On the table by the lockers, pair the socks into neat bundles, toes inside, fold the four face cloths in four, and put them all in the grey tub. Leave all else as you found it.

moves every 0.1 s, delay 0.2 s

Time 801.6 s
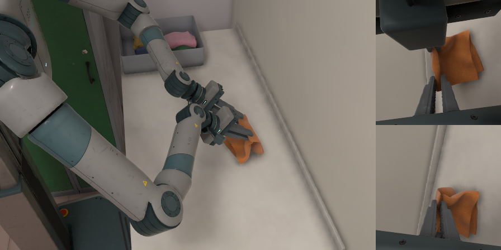C547 R549732454574561527441579483009e477681355 L543732473580560497441579483012e447666545

R502494492513499506500 L502484491513499507500
R502494492512500506500 L502486491512499507500e525480479
R501494494510500505500 L501488494510499505500
R500495496508500503500 L500490496507500504500
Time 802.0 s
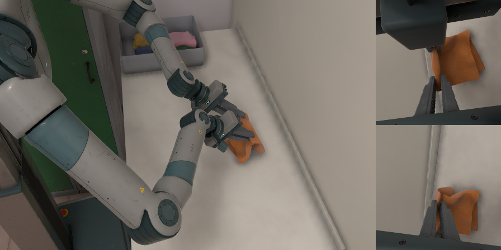C547 R550731451570562536436576493009e475678347 L544727470576565506435576494012e455660539

R499497498505500502500 L499493498
L499496500
L499498501501500500500
hold
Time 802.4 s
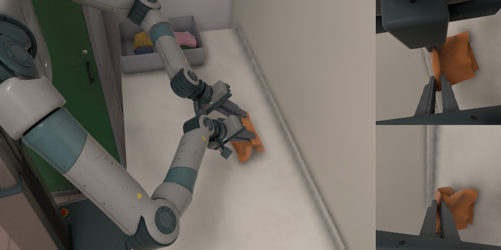C547 R550730450568561541434575498009e475677344 L544725469574567510433574499012e458657536

hold
hold
hold
hold
